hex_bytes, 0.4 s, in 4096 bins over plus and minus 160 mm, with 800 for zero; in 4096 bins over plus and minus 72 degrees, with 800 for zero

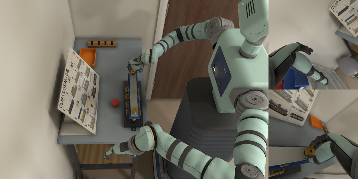R 48 1055 959, 0 100 -2, -77 1 64, 21, tips 12 22 104, 20 57 105, 5 55 104. L -5 872 360, 0 100 0, 100 0 3, 81, tips 13 10 103, 18 -89 104, 3 -90 105. Base. Camera 1195, 4 79 61, 100 -5 0

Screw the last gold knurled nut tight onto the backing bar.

7FF7F78017FE7F8910EC88127FD8008008008008008008007F97FE803800800800000800800800800800800800800800800800800
